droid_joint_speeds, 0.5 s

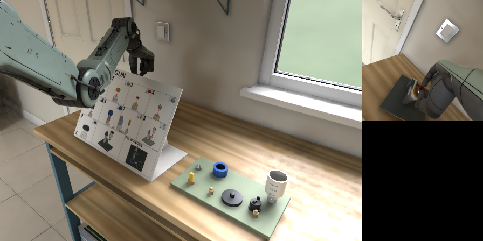R joints -34 43 68 -7 -72 12, 721 428 176, 2 4 -100, 93 37 3, 5, tips 22 38 129, 24 70 131, 8 53 78, -13 51 69. Torso joints 692. Camera 85 -442 565, 62 61 -49, 71 -71 2

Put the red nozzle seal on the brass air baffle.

[0.00, -0.01, -0.03, 0.00, 0.04, 0.00, 1.00, 0.000, 0.000, 0.000, 0.000, 0.003, 0.003, 0.000, 0.000, 0.002, 0.000, 0.000, 0.004, 0.000]
